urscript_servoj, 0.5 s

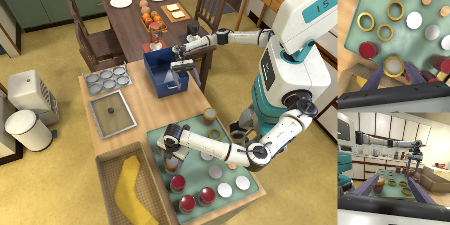R joints 68 29 -74 59 -22 81 -95, 504 -11 183, -32 94 -8, 95 32 0, 104. L joints 93 48 -90 64 -89 93 -103, 565 400 110, 0 0 -100, -88 47 0, 73. Torso joints 387. Base. Camera 553 795 1068, 4 -57 -82, -100 -8 0
servoj([1.1906, 0.5122, -1.2971, 1.0221, -0.3893, 1.4053, -1.6648]) # right
rq_move(47) # right
servoj([1.6224, 0.8462, -1.5642, 1.1159, -1.5618, 1.6256, -1.7931]) # left
rq_move(110) # left
set_torso([0.387])
set_base([0.000, 0.000, 0.0000])

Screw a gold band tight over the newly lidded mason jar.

servoj([1.1901, 0.5139, -1.2969, 1.0244, -0.3893, 1.4048, -1.6655]) # right
servoj([1.7354, 0.8621, -1.5627, 1.4435, -1.4808, 1.7130, -0.5680]) # left
rq_move(122) # left
set_base([0.000, 0.000, -0.0004])
